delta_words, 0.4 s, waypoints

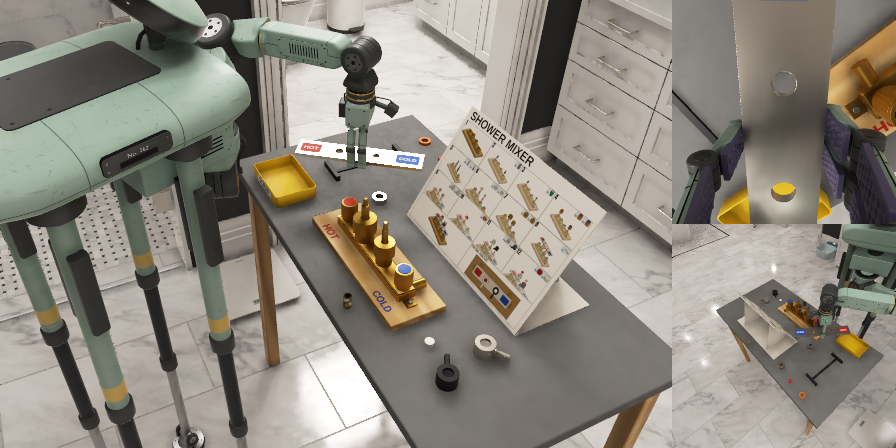R 55 880 1314, 1 100 1, -23 1 -97, 57. Base. Camera 1022, 0 64 77, 100 0 0

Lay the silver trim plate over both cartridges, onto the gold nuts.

R right 16 up 48 near 124 cw 28 close 9 B500500500
